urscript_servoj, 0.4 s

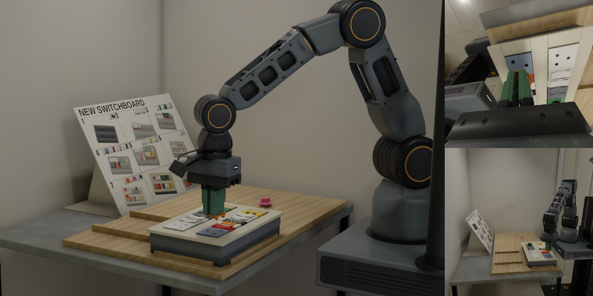R joints -47 19 108 0 53 -42, 353 311 122, 0 0 -100, 100 -2 0, 5. Torso joints 496. Base. Camera -374 1537 504, 49 -85 -18, -86 -50 1
servoj([-0.8143, 0.3330, 1.8842, 0.0003, 0.9252, -0.7405])
rq_move(242)
set_torso([0.496])
set_base([0.000, 0.000, 0.0000])

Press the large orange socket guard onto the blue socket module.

servoj([-0.8154, 0.3445, 1.8822, 0.0100, 0.9127, -0.7628])
rq_move(255)
set_base([0.000, 0.000, 0.0003])
